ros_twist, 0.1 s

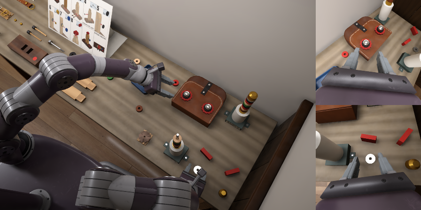R 301 -434 51, 68 -1 -73, -1 -100 1, 55. L 551 -197 145, 29 -66 -69, -91 -40 -1, 53. Base. Camera 99 -408 1104, 35 21 -91, 45 -89 -4

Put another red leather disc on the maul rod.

right_twist: {linear: {x: 0.000, y: 0.000, z: 0.000}, angular: {x: 0.00, y: 0.00, z: 0.00}}
right_gripper: {position: 0.055}
left_twist: {linear: {x: 0.173, y: 0.064, z: -0.140}, angular: {x: -0.02, y: 0.00, z: 0.50}}
left_gripper: {position: 0.053}
cmd_vel: {linear: {x: 0.000, y: 0.000}, angular: {z: 0.00}}
